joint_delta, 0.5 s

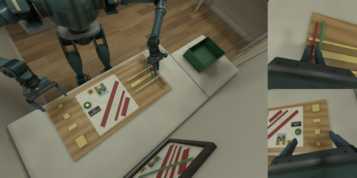R joints 78 70 -79 122 -113 61 35, 489 -244 156, 55 22 -81, 37 -93 0, 110. L joints 69 86 -91 118 -134 52 64, 450 422 52, 54 13 -83, 24 -97 0, 18. Torso joints 363. Base. Camera 753 -11 802, -27 26 -93, 39 91 15

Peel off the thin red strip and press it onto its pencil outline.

L482489491492472487523500 B500500500
